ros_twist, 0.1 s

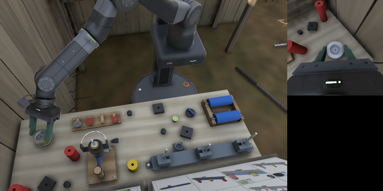R 530 -654 53, 61 -32 -72, -47 -88 0, 56. Camera 868 -321 750, -55 9 -83, 14 99 1

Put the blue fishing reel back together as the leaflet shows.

twist: {linear: {x: 0.008, y: 0.013, z: 0.091}, angular: {x: 0.00, y: 0.00, z: 0.00}}
gripper: {position: 0.046}
